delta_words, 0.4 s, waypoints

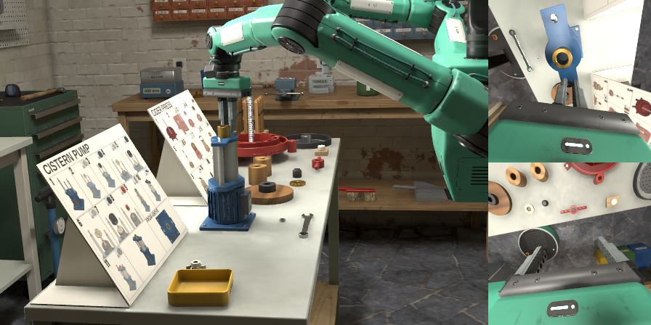R 249 200 2112, 0 100 0, 18 0 98, 110. L -50 287 1647, 0 100 0, -85 0 53, 12. Base. Camera 521, -1 23 97, 100 4 0

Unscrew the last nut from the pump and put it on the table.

R right 1 L right 1 up 5 away 1 ccw 12 close 12
